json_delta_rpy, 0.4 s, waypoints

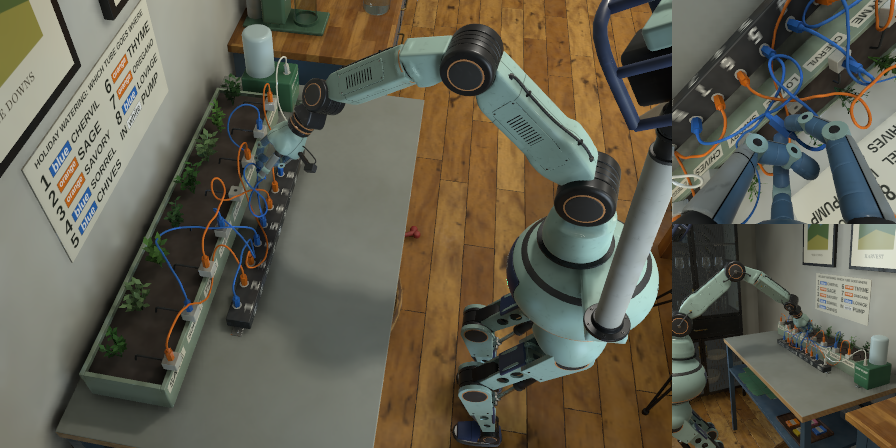R 690 -50 987, 57 22 -79, 73 31 61, 19, tips 0 27 103, 12 2 144, -13 2 143. Base. Camera 330 960 2072, 11 -63 -77, -98 -18 1

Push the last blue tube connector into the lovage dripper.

{"arm": {"position": {"x": 32.9, "y": 17.2, "z": 10.6}, "rotation": {"roll": 7.6, "pitch": -11.6, "yaw": -3.7}, "grip": 0.03, "thumb": {"thumb_x": 0.0, "thumb_y": -0.1, "thumb_z": 0.1}, "index": {"index_x": -12.9, "index_y": -1.3, "index_z": -6.5}, "middle": {"middle_x": 12.9, "middle_y": -1.2, "middle_z": -6.2}}, "base": {"forward": 0.1, "left": 0.3, "turn_left": 0.0}}
